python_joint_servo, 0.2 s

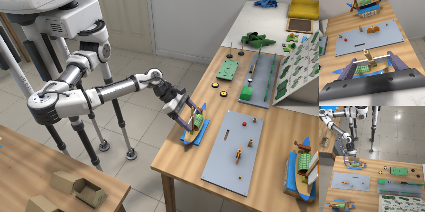R joints 83 91 -96 139 44 -65 -110, 706 -82 120, 72 -3 -69, -4 -100 0, 87. Torso joints 622. Base. Camera 874 -643 744, -35 64 -68, 91 41 -8
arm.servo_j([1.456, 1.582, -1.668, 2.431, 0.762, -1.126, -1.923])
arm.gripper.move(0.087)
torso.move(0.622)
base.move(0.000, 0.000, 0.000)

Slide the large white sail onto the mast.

arm.servo_j([1.456, 1.580, -1.670, 2.431, 0.759, -1.125, -1.923])
arm.gripper.move(0.102)
